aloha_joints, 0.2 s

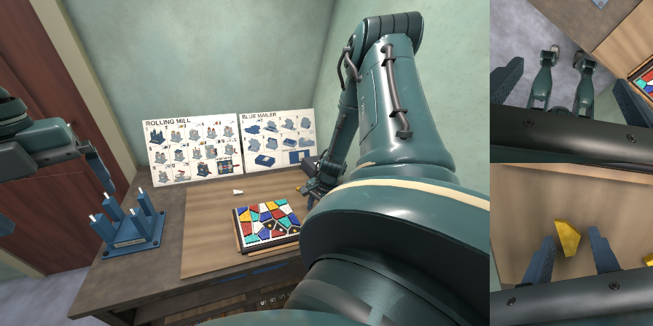R joints -38 139 -45 116 21 12 19, 222 -518 36, 0 0 -100, 99 -13 0, 41. L joints 112 21 -85 94 -68 101 -104, 414 44 336, 0 0 -100, 0 -100 0, 110. Torso joints 409. Base. Head -41 35. Camera 96 -58 534, 62 -54 -57, -66 -75 0
[1.960, 0.371, -1.481, 1.635, -1.188, 1.768, -1.822, 1.00, -0.660, 2.432, -0.792, 2.021, 0.362, 0.212, 0.339, 0.37, 0.409, 0.000, 0.000, 0.000, -0.716, 0.610]

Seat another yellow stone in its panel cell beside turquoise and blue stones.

[1.960, 0.371, -1.481, 1.635, -1.188, 1.768, -1.822, 1.00, -0.661, 2.432, -0.791, 2.020, 0.362, 0.212, 0.339, 0.01, 0.409, 0.000, 0.000, 0.000, -0.716, 0.610]
